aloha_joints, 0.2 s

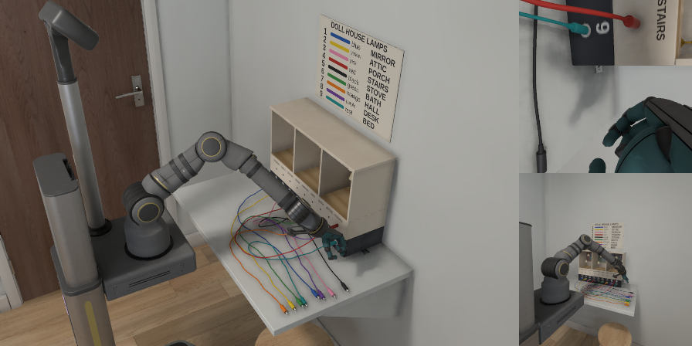R joints 0 52 -41 89 -84 -21 51, 565 -306 94, 5 -60 -80, 97 22 -11, 8, tips 15 24 90, 15 55 92, 5 36 62. Torso joints 558. Base. Camera -234 -1272 1189, 40 74 -54, 88 -47 0
[0.001, 0.901, -0.716, 1.555, -1.460, -0.361, 0.882, 0.11, 0.015, 0.024, 0.090, 0.015, 0.055, 0.092, 0.005, 0.036, 0.062, 0.558, 0.000, 0.000, 0.000]

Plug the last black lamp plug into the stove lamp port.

[0.037, 0.998, -0.683, 1.490, -1.285, -0.231, 0.909, 0.11, 0.015, 0.024, 0.090, 0.014, 0.055, 0.092, 0.005, 0.037, 0.061, 0.558, 0.000, 0.000, 0.000]
